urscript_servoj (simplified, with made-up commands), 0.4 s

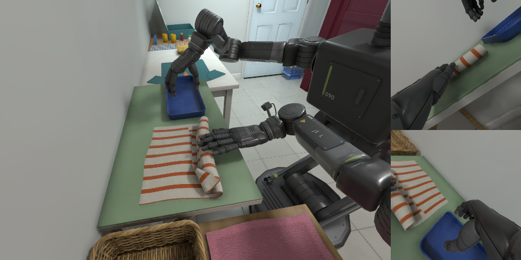R joints 93 46 -56 100 64 -92 39, 581 -226 972, 0 0 -100, 99 11 0, 73, tips 15 2 125, 21 90 126, 4 91 125, -13 91 121, -27 91 109. L joints 94 24 -100 124 13 -89 97, 511 0 838, 47 -7 -88, -87 13 -48, 29, tips 53 -105 74, 27 -144 96, 4 -153 101, -18 -145 97, -40 -123 85. Torso joints 169. Base. Camera 695 354 1264, -19 -75 -64, -96 28 -5
right: servoj([1.6255, 0.8050, -0.9698, 1.7488, 1.1189, -1.5996, 0.6757])
right: rq_move(61)
right: set_thumb([0.015, 0.002, 0.125])
right: set_index([0.021, 0.090, 0.126])
right: set_middle([0.004, 0.091, 0.125])
right: set_ring([-0.013, 0.091, 0.121])
right: set_little([-0.027, 0.091, 0.109])
left: servoj([1.6449, 0.4276, -1.7422, 2.1672, 0.2228, -1.5576, 1.6954])
left: rq_move(179)
left: set_thumb([0.053, -0.105, 0.074])
left: set_index([0.027, -0.144, 0.096])
left: set_middle([0.004, -0.153, 0.101])
left: set_ring([-0.018, -0.145, 0.097])
left: set_little([-0.040, -0.123, 0.085])
set_torso([0.169])
set_base([0.000, 0.000, 0.0000])

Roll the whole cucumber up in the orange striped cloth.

right: set_thumb([0.015, 0.003, 0.125])
right: set_index([0.021, 0.091, 0.125])
right: set_little([-0.028, 0.093, 0.109])
left: servoj([1.6388, 0.4078, -1.7072, 1.9824, 0.2496, -1.4041, 1.6285])
left: set_thumb([0.056, -0.104, 0.074])
left: set_index([0.027, -0.142, 0.098])
left: set_middle([0.004, -0.154, 0.102])
left: set_ring([-0.018, -0.144, 0.098])
left: set_little([-0.040, -0.125, 0.084])
set_base([0.000, 0.000, -0.0002])
